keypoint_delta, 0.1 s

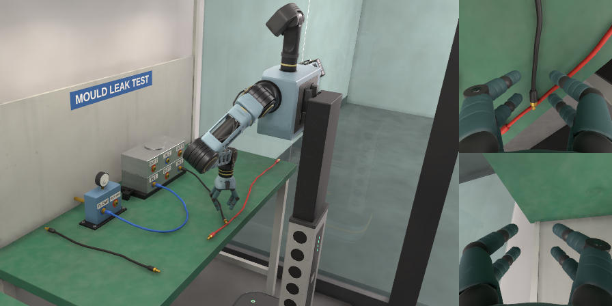R 67 741 2260, -44 77 46, -67 6 -74, 44, tips 19 -30 131, 19 30 131, -19 30 131, -19 -30 131. L 35 895 1632, 0 100 0, 97 0 23, 36, tips 19 26 131, 19 -27 131, -19 -27 131, -19 27 131. Base. Camera 948, 2 38 93, 100 -7 0

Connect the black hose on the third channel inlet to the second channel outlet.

R500500500t500500500i500500500m500501500r500500500 L498526494491501498506500505t500496500i500505500m500505500r500495500 B500500500
